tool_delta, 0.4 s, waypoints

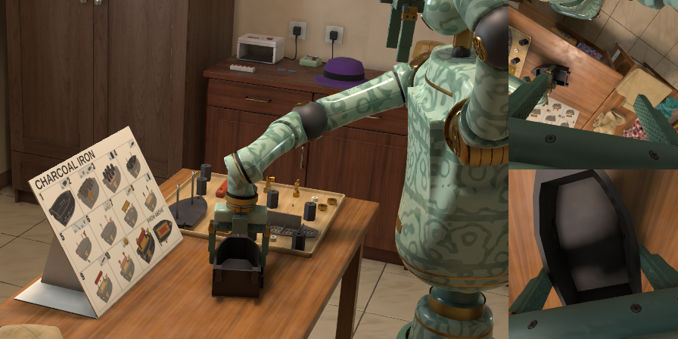R 14 800 1670, 0 100 -2, 100 0 0, 100. L 271 282 1483, -5 100 1, 0 1 -100, 110. Base. Camera 1635, 2 33 94, 100 -6 0

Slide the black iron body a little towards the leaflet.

R501499500500500499485 L500499500 B500500500
